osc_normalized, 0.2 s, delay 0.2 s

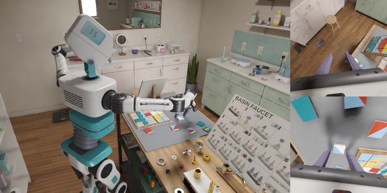R 591 -357 31, 23 35 -91, -84 55 0, 64. L 503 321 370, 48 13 -87, 26 -97 0, 55. Base. Camera -624 -900 850, 72 52 -45, 59 -81 1

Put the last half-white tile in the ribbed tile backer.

[0.000, 0.000, 0.000, 0.000, 0.000, 0.000, 0.34, 0.000, 0.000, 0.000, 0.000, 0.000, 0.000, 0.14, 0.000, 0.000, 0.000]
